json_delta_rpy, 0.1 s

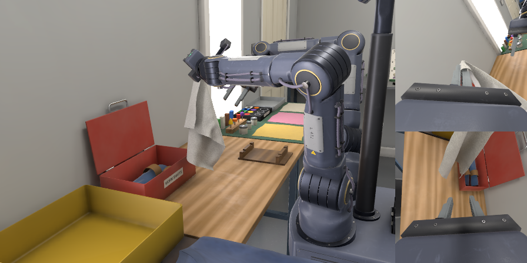R 465 -157 280, 35 57 -74, 90 1 43, 40. L 508 58 433, 71 -70 -3, -50 -48 -72, 2. Camera -61 1112 560, 45 -85 -28, -89 -46 -4

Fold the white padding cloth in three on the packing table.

{"right": {"position": {"x": 0.5, "y": 0.4, "z": -0.1}}, "left": {"position": {"x": -0.2, "y": 1.7, "z": 2.2}, "rotation": {"roll": 3.1, "pitch": 1.1, "yaw": -0.7}, "grip": 0.00}}
